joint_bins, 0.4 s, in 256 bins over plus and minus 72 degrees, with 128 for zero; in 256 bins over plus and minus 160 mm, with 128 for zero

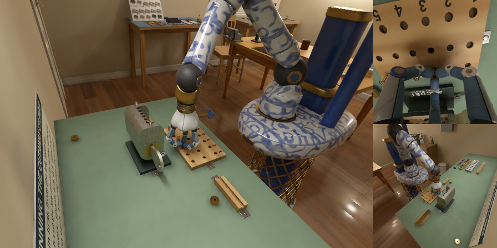R joints 36 36 39 116 -36 40 -25, 470 -32 29, 0 0 -100, 63 78 0, 6, tips 0 -11 131, 9 5 132, -10 6 131. Torso joints 495. Base. Camera 767 443 514, -44 -69 -58, -87 49 7

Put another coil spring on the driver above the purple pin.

132 122 134 125 135 136 122 0 128 128 128 128 128 128 128 128 128 128 128 128 128
